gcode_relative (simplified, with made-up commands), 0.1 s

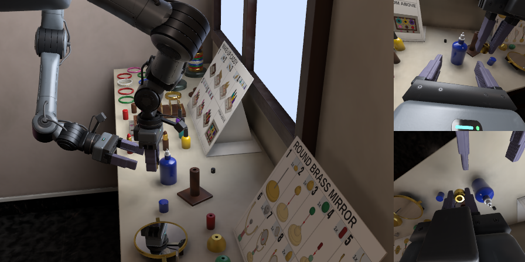R 262 -114 98, 0 0 -100, 28 96 0, 26. L 218 -31 77, 92 -29 -26, -30 -95 0, 78. Base. Camera 218 -1304 799, 13 88 -45, 99 -15 -1

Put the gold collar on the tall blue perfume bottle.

T1 G91 G1 X1.1 Y1.0 Z11.8 A0.1 B-0.2 C3.8 S0.0
